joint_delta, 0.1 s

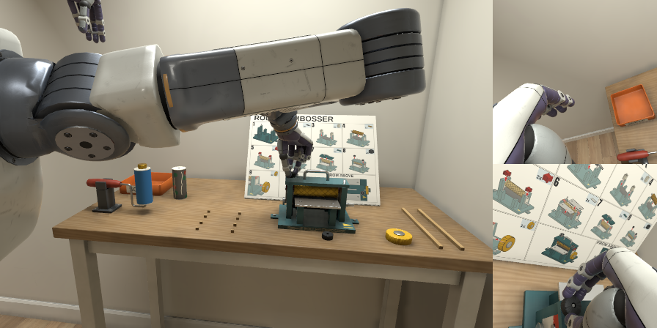R joints 42 104 -49 111 62 -63 69, 435 -586 128, 1 0 -100, 69 -73 0, 15, tips 7 30 123, 24 57 124, 6 63 126, -9 40 60, -21 40 54. L joints 125 -3 -70 65 -101 107 -114, 513 -96 476, 0 0 -100, -100 0 0, 96, tips 15 12 123, 21 -106 124, 4 -106 125, -13 -107 122, -28 -104 102. Torso joints 615. Base. Camera -299 -344 335, 96 -16 -24, -16 -99 1

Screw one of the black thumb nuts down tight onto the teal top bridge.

R495433549495441308682486t514532486i497487494m499479489r500500498l500501498 L501500501502501501502500
